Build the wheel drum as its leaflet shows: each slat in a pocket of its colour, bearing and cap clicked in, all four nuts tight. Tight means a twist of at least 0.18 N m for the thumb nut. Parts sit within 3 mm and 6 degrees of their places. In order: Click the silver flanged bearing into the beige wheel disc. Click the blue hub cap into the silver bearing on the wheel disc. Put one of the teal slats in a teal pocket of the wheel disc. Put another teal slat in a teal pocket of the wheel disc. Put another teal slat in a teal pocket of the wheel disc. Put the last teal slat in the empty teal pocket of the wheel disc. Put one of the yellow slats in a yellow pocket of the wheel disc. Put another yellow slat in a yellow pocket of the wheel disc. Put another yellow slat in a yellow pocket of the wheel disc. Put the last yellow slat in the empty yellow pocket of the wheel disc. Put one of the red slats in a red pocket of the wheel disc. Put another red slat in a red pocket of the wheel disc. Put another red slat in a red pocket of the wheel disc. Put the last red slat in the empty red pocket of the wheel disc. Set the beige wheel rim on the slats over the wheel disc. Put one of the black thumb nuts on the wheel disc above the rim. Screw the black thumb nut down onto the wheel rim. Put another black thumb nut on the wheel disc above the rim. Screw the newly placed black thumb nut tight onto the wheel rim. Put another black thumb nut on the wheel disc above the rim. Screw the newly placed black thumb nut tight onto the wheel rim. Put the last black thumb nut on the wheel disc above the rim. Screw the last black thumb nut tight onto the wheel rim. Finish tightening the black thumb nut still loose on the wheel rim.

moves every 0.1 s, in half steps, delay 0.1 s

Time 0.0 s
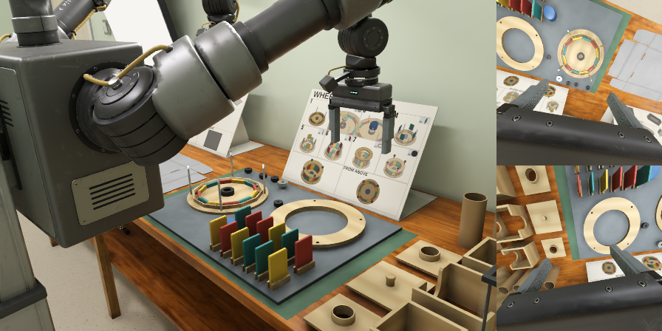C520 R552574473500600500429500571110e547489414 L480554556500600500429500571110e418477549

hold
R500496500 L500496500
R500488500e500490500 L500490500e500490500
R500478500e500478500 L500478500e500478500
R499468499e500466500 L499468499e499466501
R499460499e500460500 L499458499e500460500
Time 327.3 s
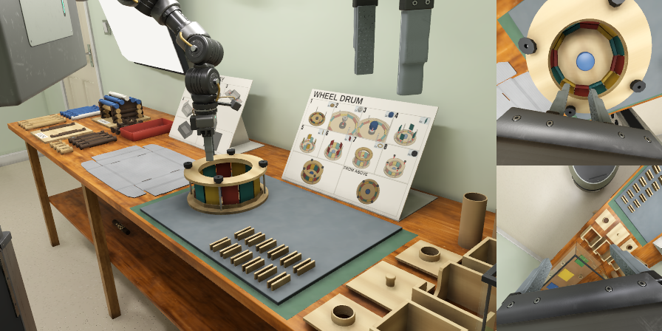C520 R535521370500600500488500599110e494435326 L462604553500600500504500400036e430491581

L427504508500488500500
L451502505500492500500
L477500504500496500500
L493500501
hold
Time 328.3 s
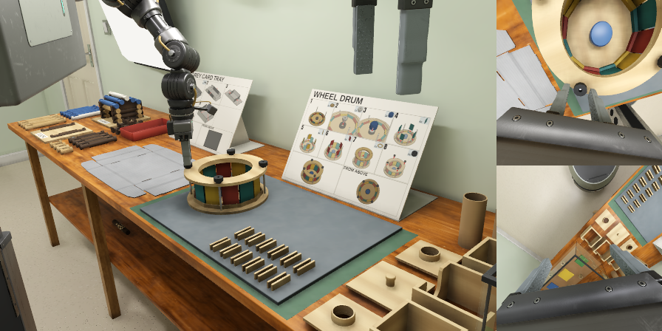C520 R535521370500600500488500599110e494435326 L448607554500600500510500400036e417491584

L499514497
hold
hold
L498500499500500500464
L500500500
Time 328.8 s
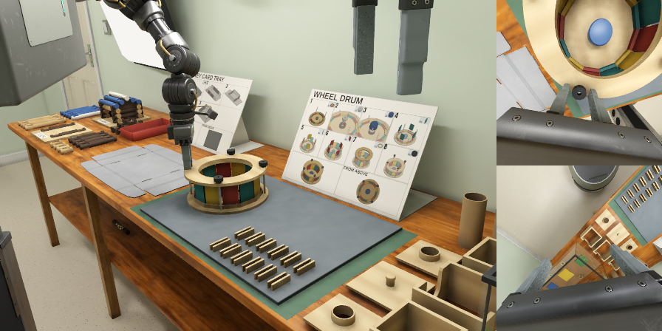C520 R535521370500600500488500599110e494435326 L448609554500600500508500400036e419493583

hold
hold
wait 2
L500500500500502500500
L500500500500512500500
L500502500500522500500
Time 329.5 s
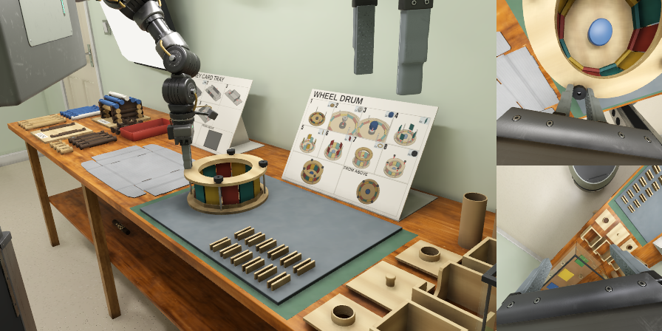C520 R535521370500600500488500599110e494435326 L448610554500600500508500400024e419493583

L500502500500522500500
L500502500500516500500
L500502500500510500500
hold
hold
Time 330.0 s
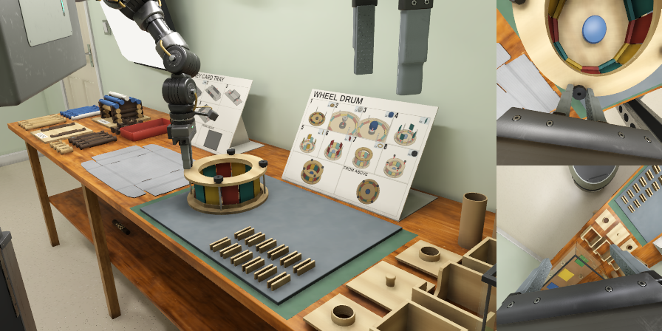C520 R535521370500600500488500599110e494435326 L448610554500600500495500400024e419493583

L500502500500502500512
hold
hold
L500502500500502500500
L500494500
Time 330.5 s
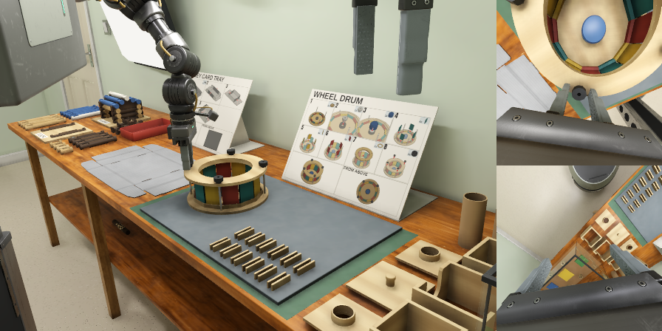C520 R535521370500600500488500599110e494435326 L448610554500600500494500400036e419493583

L498480499
L498458499
L497434501
L491420500500500500524
L480420498
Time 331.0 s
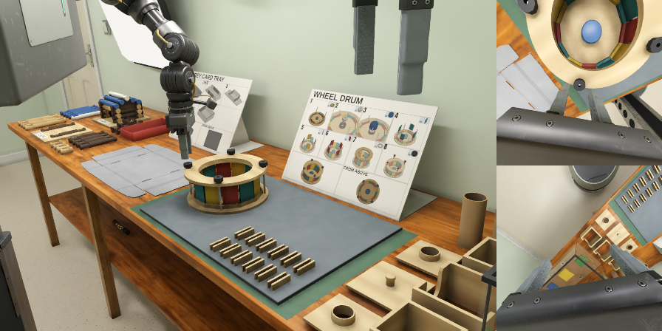C520 R535521370500600500488500599110e494435326 L448599554500600500494500400036e414489584

L478432499
L479450500
L486472501
hold
hold
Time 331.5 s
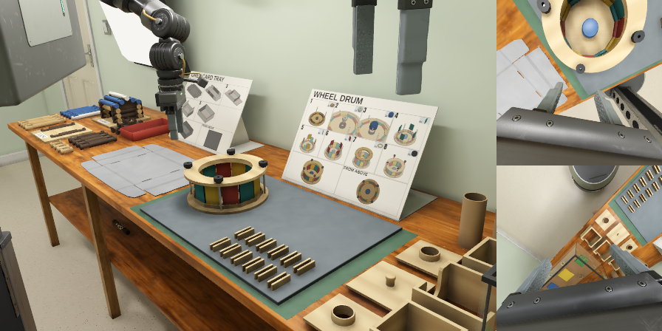C520 R535521370500600500488500599110e494435326 L443586554500600500494500400060e402484586

hold
hold
hold
hold
hold
hold
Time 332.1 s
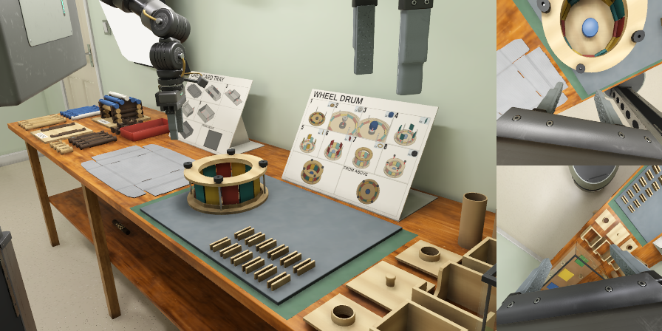C520 R535521370500600500488500599110e494435326 L443586554500600500494500400060e402484586

hold
hold
hold
hold
hold
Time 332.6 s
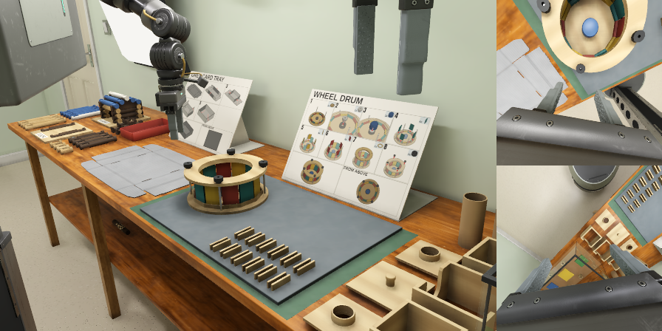C520 R535521370500600500488500599110e494435326 L443586554500600500494500400060e402484586

hold
hold
hold
hold
hold
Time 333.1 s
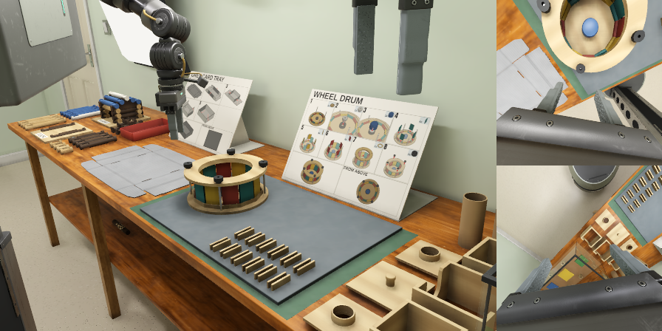C520 R535521370500600500488500599110e494435326 L443586554500600500494500400060e402484586

done
